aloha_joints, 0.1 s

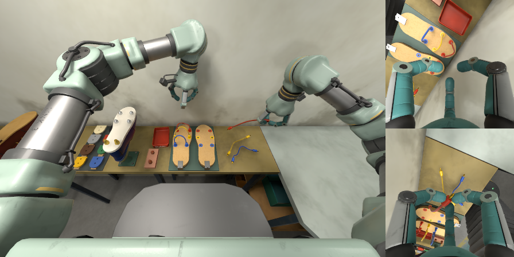R joints 73 54 -57 108 131 -136 -70, 490 -321 178, 12 -1 -99, -98 17 -12, 13, tips 0 -16 132, 11 6 132, -13 7 132. L joints 100 9 -89 74 140 -131 -4, 554 43 237, 4 19 -98, 45 87 19, 30, tips 0 23 133, 20 -11 132, -20 -11 132. Torso joints 370. Base. Head 0 49. Camera 104 -2 581, 66 0 -75, 0 -100 0
[1.752, 0.149, -1.550, 1.295, 2.445, -2.294, -0.068, 0.21, 0.000, 0.023, 0.133, 0.020, -0.011, 0.132, -0.020, -0.011, 0.132, 1.270, 0.946, -1.000, 1.890, 2.284, -2.373, -1.230, 0.09, 0.000, -0.016, 0.132, 0.011, 0.006, 0.132, -0.013, 0.007, 0.132, 0.370, 0.000, 0.000, 0.000, 0.001, 0.849]

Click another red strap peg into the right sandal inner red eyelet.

[1.751, 0.157, -1.554, 1.300, 2.445, -2.292, -0.064, 0.21, 0.000, 0.023, 0.133, 0.020, -0.011, 0.132, -0.021, -0.012, 0.132, 1.254, 0.882, -0.957, 1.991, 2.214, -2.283, -1.132, 0.00, 0.000, -0.012, 0.129, 0.010, 0.003, 0.130, -0.012, 0.005, 0.131, 0.371, 0.000, 0.000, 0.000, 0.002, 0.849]
